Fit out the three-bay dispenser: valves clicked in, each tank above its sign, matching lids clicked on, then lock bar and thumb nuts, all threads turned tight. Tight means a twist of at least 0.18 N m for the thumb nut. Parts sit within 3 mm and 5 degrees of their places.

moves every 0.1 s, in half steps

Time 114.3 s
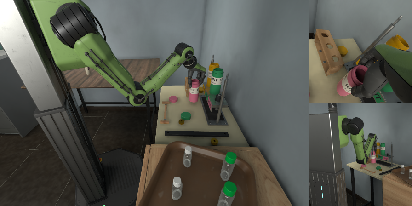C533 R549595440500600500586500552045t515516624i524576626m506575625r490542556e473586404

R476442423499526502500
R491438422501530503500
R506434426499534502500
R523436434500534500500
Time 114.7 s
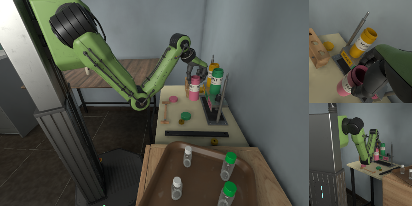C533 R546582425500600501594500533045t515516624i524576626m506575625r490542556e478586395

R535438440500534500500
R549440444500534500500
R560442448499532502500
R573448454500528500500
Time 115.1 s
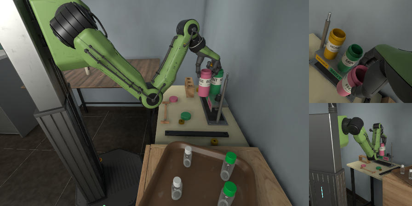C533 R556570413499600502600501510045t515516624i524576626m506575625r490542556e492578388

R579460462500524500500
R565486472500516500500
R543508484500508500500
R521512492501504498500
